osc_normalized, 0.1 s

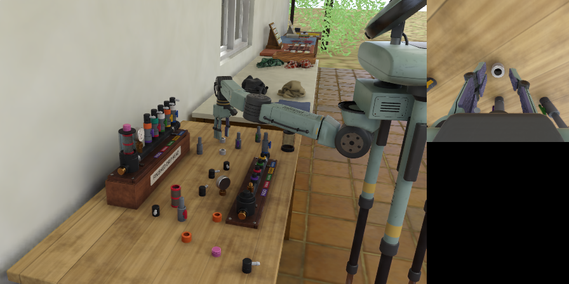R 700 -491 841, 0 0 -100, -67 -75 -1, 46. Base. Camera 559 1189 1459, 10 -93 -36, -99 -12 2

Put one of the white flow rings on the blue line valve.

[-0.001, -0.002, -0.022, 0.000, 0.000, 0.000, 0.69, 0.000, 0.000, 0.000]
